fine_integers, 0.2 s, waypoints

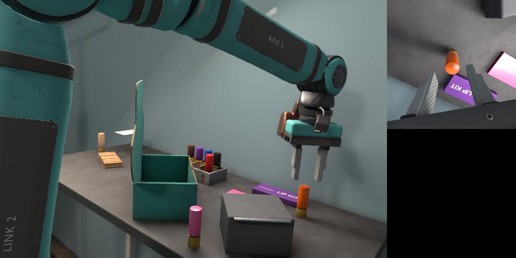R 662 -157 104, 0 1 -100, -68 74 1, 42. Base. Camera -28 -395 329, 75 63 -19, 65 -76 6
66220,-15741,10421,-11400,29273,120,4242,0,0,0

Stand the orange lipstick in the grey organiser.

66227,-15828,7927,-11403,29271,123,4242,0,37,1
